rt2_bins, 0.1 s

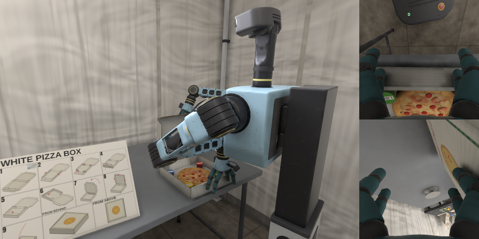R 605 -192 229, 9 46 -88, -77 60 24, 98, tips 19 -57 131, 19 57 131, -19 57 131, -19 -57 131. L 220 -58 37, 0 0 -100, 21 98 0, 112, tips 19 66 132, 19 -66 131, -19 -66 131, -19 66 131. Base. Camera -233 710 548, 67 -71 -23, -73 -68 1

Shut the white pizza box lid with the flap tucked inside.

0 128 128 119 127 128 128 28 128 128 128 128 128 128 128 128 128 128 128 128 128 128 128 128 128 128 0 128 128 128 128 128 128 128 128 128 128 128 128 128 128 128
